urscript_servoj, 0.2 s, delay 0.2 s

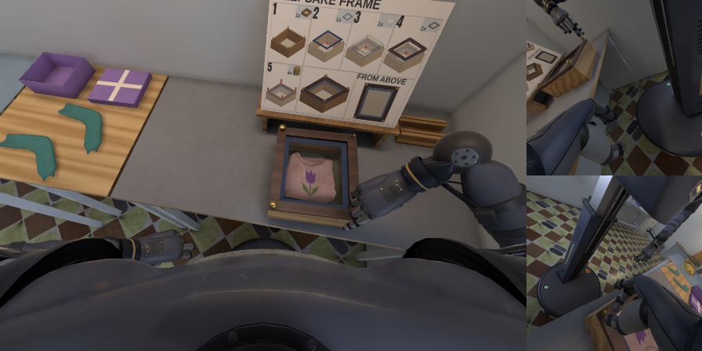R joints -17 54 6 137 92 -96 -73, 231 -244 916, 0 0 -100, -42 91 0, 30, tips 15 34 124, 24 102 125, 6 56 125, -10 40 66, -21 39 60. L joints -9 88 -66 136 16 -12 4, 144 236 788, 0 0 -100, -26 97 0, 28, tips 15 -25 125, 23 -68 126, 6 -69 126, -10 -40 66, -21 -39 60. Torso joints 730. Base. Head 0 66. Camera 110 0 1418, 41 0 -91, 0 -100 0
servoj([-0.3007, 0.9374, 0.0980, 2.3949, 1.6091, -1.6803, -1.2753]) # right
rq_move(176) # right
set_thumb([0.015, 0.034, 0.124]) # right
set_index([0.024, 0.102, 0.125]) # right
set_middle([0.006, 0.056, 0.125]) # right
set_ring([-0.010, 0.040, 0.066]) # right
set_little([-0.021, 0.039, 0.060]) # right
servoj([-0.1590, 1.5395, -1.1598, 2.3653, 0.2779, -0.2092, 0.0733]) # left
rq_move(181) # left
set_thumb([0.015, -0.025, 0.125]) # left
set_index([0.023, -0.068, 0.126]) # left
set_middle([0.006, -0.069, 0.126]) # left
set_ring([-0.010, -0.040, 0.066]) # left
set_little([-0.021, -0.039, 0.060]) # left
set_torso([0.730])
set_base([0.000, 0.000, 0.0000])
set_head([-0.0012, 1.1510])

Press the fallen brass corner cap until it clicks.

rq_move(197) # right
set_thumb([0.015, 0.038, 0.124]) # right
set_index([0.024, 0.099, 0.125]) # right
set_middle([0.006, 0.057, 0.125]) # right
set_ring([-0.011, 0.040, 0.066]) # right
set_little([-0.020, 0.039, 0.060]) # right
set_little([-0.022, -0.039, 0.059]) # left
set_base([0.000, 0.000, 0.0002])
set_head([0.0007, 1.1504])
